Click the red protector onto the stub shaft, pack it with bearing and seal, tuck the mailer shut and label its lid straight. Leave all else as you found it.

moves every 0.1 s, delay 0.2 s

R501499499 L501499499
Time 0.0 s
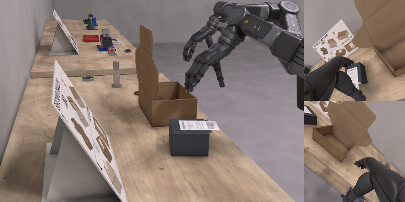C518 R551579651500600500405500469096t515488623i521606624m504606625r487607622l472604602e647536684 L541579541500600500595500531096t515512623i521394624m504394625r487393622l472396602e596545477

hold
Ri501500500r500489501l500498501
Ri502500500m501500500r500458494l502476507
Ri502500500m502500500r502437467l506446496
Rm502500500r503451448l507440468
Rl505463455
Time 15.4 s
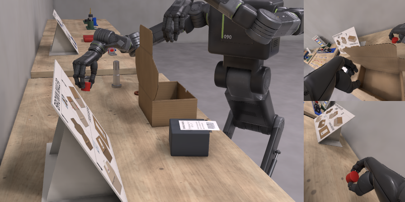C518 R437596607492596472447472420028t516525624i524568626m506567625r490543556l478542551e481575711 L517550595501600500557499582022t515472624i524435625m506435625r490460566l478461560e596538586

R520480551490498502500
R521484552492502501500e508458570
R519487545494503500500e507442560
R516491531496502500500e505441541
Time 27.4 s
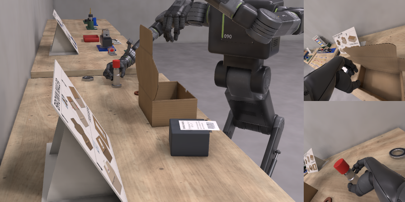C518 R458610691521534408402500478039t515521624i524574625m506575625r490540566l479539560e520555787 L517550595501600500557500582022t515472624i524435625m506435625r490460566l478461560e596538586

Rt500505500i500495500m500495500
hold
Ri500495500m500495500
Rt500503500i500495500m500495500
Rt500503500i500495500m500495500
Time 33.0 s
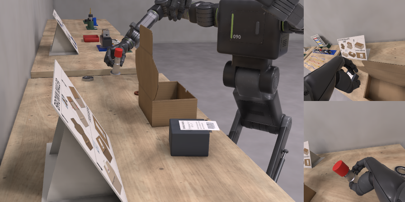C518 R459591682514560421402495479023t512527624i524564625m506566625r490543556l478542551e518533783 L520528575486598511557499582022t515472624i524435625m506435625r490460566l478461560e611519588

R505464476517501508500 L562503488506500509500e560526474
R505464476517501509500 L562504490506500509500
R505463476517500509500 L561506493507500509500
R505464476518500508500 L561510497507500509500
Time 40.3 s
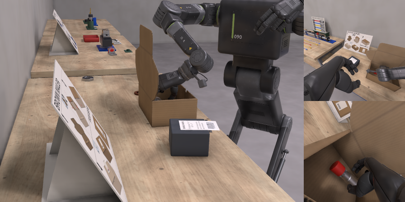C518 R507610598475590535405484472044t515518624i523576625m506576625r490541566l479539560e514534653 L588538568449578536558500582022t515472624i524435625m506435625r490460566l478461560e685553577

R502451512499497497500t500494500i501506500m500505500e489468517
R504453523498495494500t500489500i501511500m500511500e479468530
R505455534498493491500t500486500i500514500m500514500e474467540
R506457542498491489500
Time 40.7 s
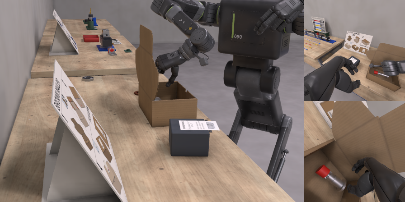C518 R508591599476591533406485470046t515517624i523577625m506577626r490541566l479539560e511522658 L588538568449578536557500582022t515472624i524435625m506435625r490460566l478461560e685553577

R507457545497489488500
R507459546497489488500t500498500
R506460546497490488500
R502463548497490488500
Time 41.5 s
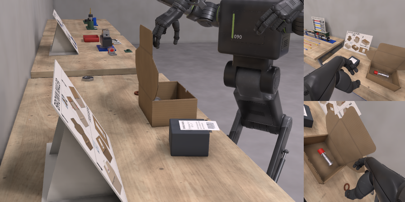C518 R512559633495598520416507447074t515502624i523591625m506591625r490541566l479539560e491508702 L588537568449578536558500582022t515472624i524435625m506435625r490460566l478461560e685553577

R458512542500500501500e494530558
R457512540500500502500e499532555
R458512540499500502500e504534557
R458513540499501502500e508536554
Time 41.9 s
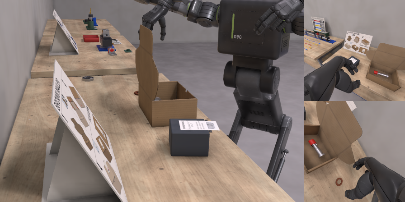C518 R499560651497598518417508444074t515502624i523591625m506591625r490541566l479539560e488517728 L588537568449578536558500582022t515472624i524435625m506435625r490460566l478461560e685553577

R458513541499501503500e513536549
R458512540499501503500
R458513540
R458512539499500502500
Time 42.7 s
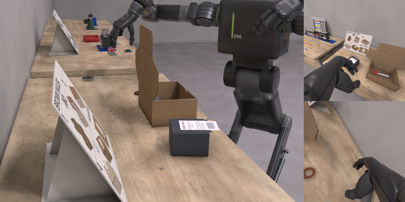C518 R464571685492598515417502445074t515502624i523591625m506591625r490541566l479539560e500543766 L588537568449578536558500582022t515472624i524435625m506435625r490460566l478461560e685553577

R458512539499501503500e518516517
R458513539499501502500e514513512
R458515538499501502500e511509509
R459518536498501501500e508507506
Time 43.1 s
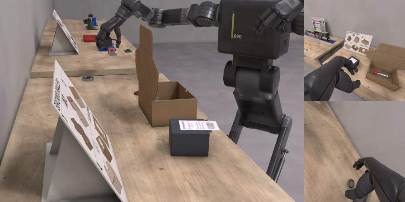C518 R447576701488598514416498445074t515502624i523591625m506591625r490541566l479539560e508551774 L588537569449578536558500582022t515472624i524435625m506435625r490460566l478461560e685553577

R461526531497502500500e504503503
R465537524495504497500e500503499
R472543514493505494500
R478545506492505493500
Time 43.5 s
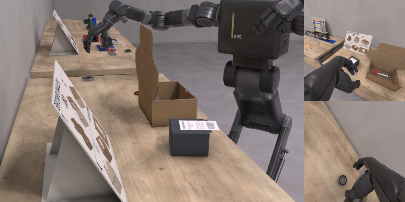C518 R431584716488599511415496447074t515502624i523591625m506591625r490541566l479539560e511554777 L588537569449578536557500582022t515472624i524435625m506435625r490460566l478461560e685553577

R484539502494504494500
R489527500496503496500
R495514499497502498500
R499505499
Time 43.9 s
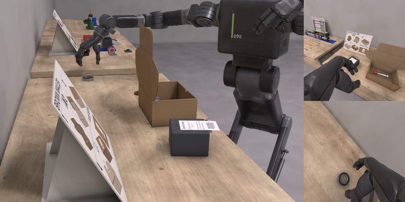C518 R421602721498600503412499453074t515502624i523591625m506591625r490541566l479539560e508553774 L587537569449578536557500582022t515472624i524435625m506435625r490460566l478461560e685553577

hold
R501499499500500500500
hold
hold
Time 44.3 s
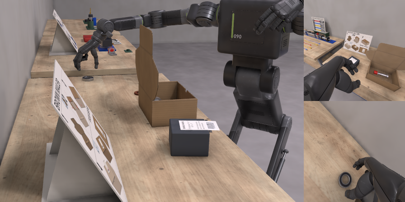C518 R420606721500600500411500454074t515502624i523591625m506591625r490541566l479539560e507552773 L588537569449578536557500582022t515472624i524435625m506435625r490460566l478461560e685553577

hold
hold
hold
R501498498
R502498497
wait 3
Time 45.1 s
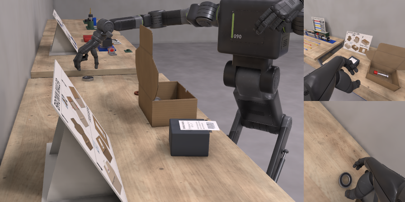C518 R420606720500600500411500454074t515502624i523591625m506591625r490541566l479539560e507551773 L587537569449578536557500582022t515472624i524435625m506435625r490460566l478461560e685553577

R501508498t500503500i500499500m500499500
R501518498t500507500i500497500m500497499r500500499l500500498
R501523498t500502500i500499500m500499500r500500501l501500500
R501521498t500499500i500499500m500499500e494490496
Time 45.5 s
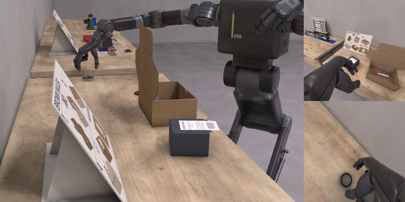C518 R420607720500600500411500454073t515503624i523591625m506591625r490541566l479539560e507551773 L588537569449578536557500582022t515472624i524435625m506435625r490460566l478461560e685553577

R501518498l500500501
R501514499
R501507499
R501502500
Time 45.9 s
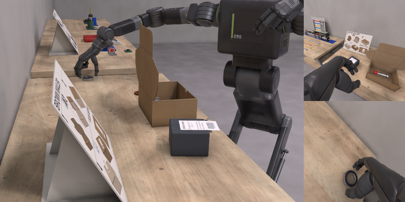C518 R420617719500600500411500454070t515505624i523589625m506589625r490541566l479539560e505548772 L587537569449578536558500582022t515472624i524435625m506435625r490460566l478461560e685553577

hold
Rt500502500i500498500m500497500
Rt500504500i500495500m500495500
Rt500504500m500495500
Rt500504500i500495500m500495500
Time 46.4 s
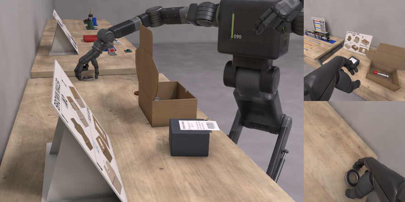C518 R420619719500600500411500454069t515505624i523589625m506589625r490541566l478539560e505548771 L587537569449578536557500582022t515472624i524435625m506435625r490460566l478461560e685553577

Rt500504500i500495500m500495500
Rt500504500i500495500m500495500
Rt500504500i500495500m501500500
Rt500499500i500495500m500502500
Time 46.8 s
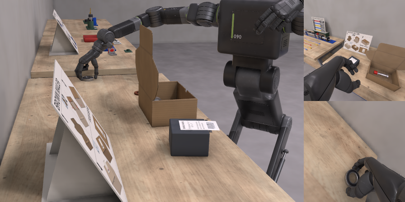C518 R420619719500600500411500454058t515510624i523582625m506582625r490541566l478539560e505548771 L587537569449578536557500582022t515472624i524435625m506435625r490460566l478461560e685553577

Rt500503500i500499500m500498500
Rt501512499i500495499m500493499r500500498l500500498
Rt501521497i499492499m500489498r500500497l501500497
Rt502522497i499490499m500490498
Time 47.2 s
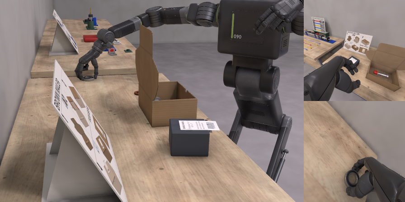C518 R420619719500600500411500454055t515510625i523579626m506582625r490541566l478539560e505548771 L587537569449578536557500582022t515472624i524435625m506435625r490460566l478461560e685553577

Rt502523496i499488498m500488497r500500497l501501497
Rr500500497
Rr500500497l500500498
Rr500500497l500500498
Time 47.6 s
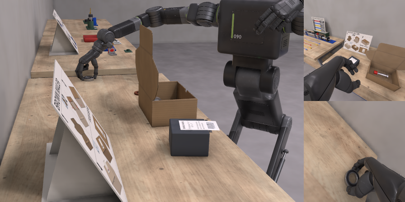C518 R420619719500600500411500454051t515513624i524578625m506579625r490541563l479539556e505548771 L587537569449578536557500582022t515472624i524435625m506435625r490460566l478461560e685553577

hold
Rr500501497l500501498
R501494499
R501486499e501497502
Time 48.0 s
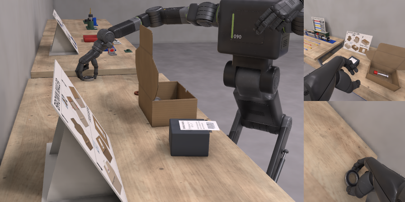C518 R420619719500600500411500454051t515513624i524578625m507579625r490540559l479540553e505548771 L587537569449578536557500582022t515472624i524435625m506435625r490460566l478461560e685553577

R508477495500496500500r499501498l500501499e504496506
R518472489500491500500e509500510
R529470483500486500500e511504512
R534468478500482500500e513507512
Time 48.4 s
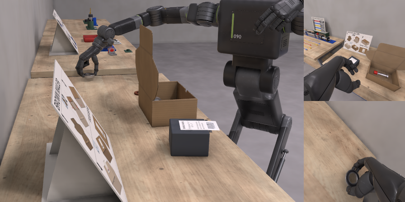C518 R422613718500600500413500451051t515513624i524578625m507579625r490542557l478541552e506547772 L587537568449578536557500582022t515472624i524435625m506435625r490460566l478461560e685553577

R538469477500480500500
R537469476500480500500
R537470477500481499500
R538469476500480499500
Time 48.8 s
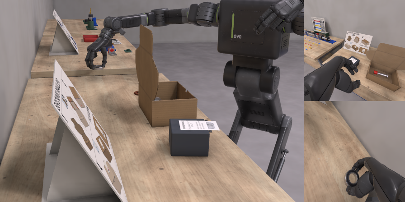C518 R435601710499600500427499431051t515513624i524578625m507579625r490542556l478542551e511549777 L588537569449578536557500582022t515472624i524435625m506435625r490460566l478461560e685553577

R538469476500480499500e501504500
R539469476500480499500
R538469476500481499500
R538470476500480499500
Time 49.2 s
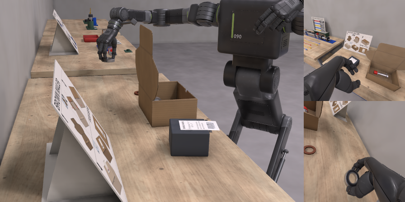C518 R450589700499600500449500414051t515513624i524578625m507579625r490542556l478542551e513550779 L587537569449578536558500582022t515472624i524435625m506435625r490460566l478461560e685553577

R538469475500480500500
R538468475500480500500
R538469474500481499500e486495487
R539470473500481499500
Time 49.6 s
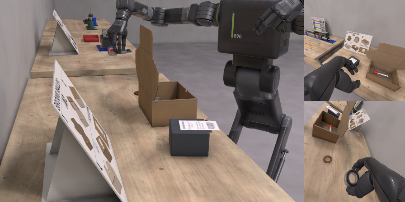C518 R465577691499600500474500404051t515513624i524578625m507579625r490542556l478542551e511549777 L587537569449578536558500582022t515472624i524435625m506435625r490460566l478461560e685553577

R539474468500483499500
R537478463500487500500
R535485456500492499500
R531491453
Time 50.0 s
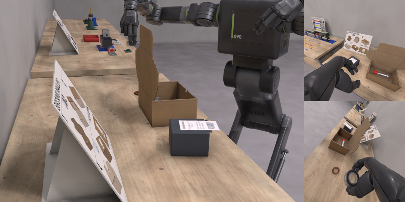C518 R480566679500600500498500400051t515513624i524578625m507579625r490542556l478542551e505546771 L588537569449578536557500582022t515472624i524435625m506435625r490460566l478461560e685553577

R530496450
R528498450
R528498449
R528498449e484474454
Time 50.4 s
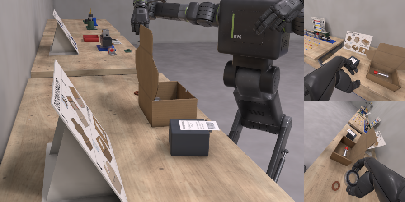C518 R492563660500600501503501400051t515513624i524578625m507579625r490542556l478542551e495538759 L588537568449578536557500582022t515472624i524435625m506435625r490460566l478461560e685553577

R528498450e487474451
R527497450499501501500
R528498450
R528498450499501500500
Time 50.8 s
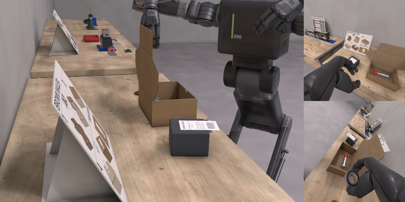C518 R503563639500600501503501400051t515513624i524578625m507579625r490542556l478542551e488528741 L587537568449578536557500582022t515472624i524435625m506435625r490460566l478461560e685553577

R527498450499501500500
R527500450e505484444
R525507452e508488446
R521517454e509495450
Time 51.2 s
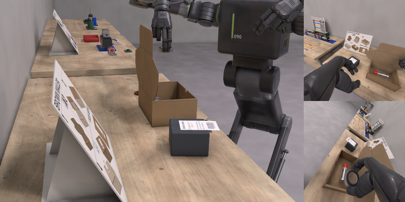C518 R514563618500600501502501400051t515513624i524578625m507579625r490542556l478542551e486521718 L588537568449578536557500582022t515472624i524435625m506435625r490460566l478461560e685553577

R516529459
R510539465499499500500
R506543472
R504543476499498500500
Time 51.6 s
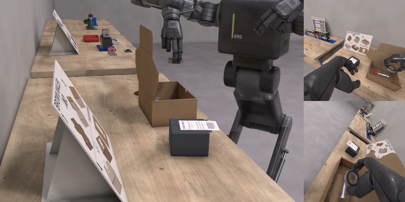C518 R522571599500600501502501400051t515513624i524578625m507579625r490542556l478542551e489518697 L588538568449578536557500582022t515472624i524435625m506435625r490460566l478461560e685553577

R502535481
R501524488499499501500e504511486
R500512494e503504492
R500505499e501502497
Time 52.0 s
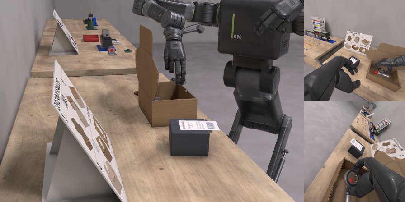C518 R523588589501600500504500400051t515513624i524578625m507579625r490542556l478542551e491527686 L588538568449578536557500582022t515472624i524435625m506435625r490460566l478461560e685553577

R499500501500500500500e500500500
hold
hold
hold
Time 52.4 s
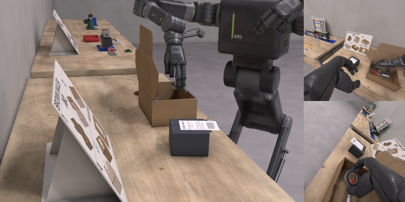C518 R523590588500600500505500400051t515513624i524578625m507579625r490542556l478542551e491528684 L588537568449578536557500582022t515472624i524435625m506435625r490460566l478461560e685553577

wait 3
R500499502
R499499503
hold
hold
R500498502
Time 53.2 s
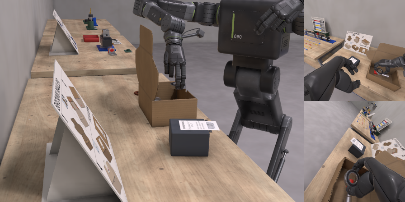C518 R523590588500600500505500400051t515513624i524578625m507579625r490542556l478542551e491528684 L588538568449578536557500582022t515472624i524435625m506435625r490460566l478461560e685553577

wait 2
R500506501
R500517501
R500530501
R500538501
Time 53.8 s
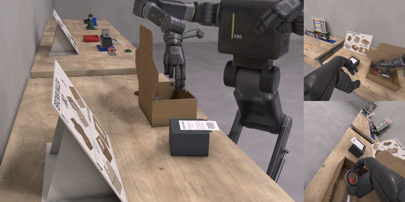C518 R523592589500600500505500400051t515513624i524578625m507579625r490542556l478542551e491528684 L588537568449578536557500582022t515472624i524435625m506435625r490460566l478461560e685553577

R500542502e501519495
R500539502
R500529501
R500520501
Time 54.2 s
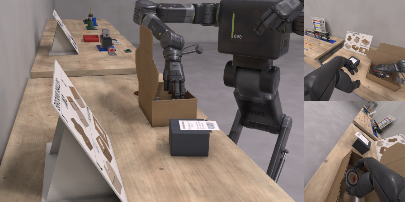C518 R523608589500600501505501400051t515513624i524578625m507579625r490542556l478542551e491535682 L588537568449578536557500582022t515472624i524435625m506435625r490460566l478461560e685553577

R500514501
R500512501t502521497i499489499m499490498r500501499l500500499
R500508502t501509499i499495499m500495499l500500499
R500503501t500499500i500501500m501500500r500499500l500500501
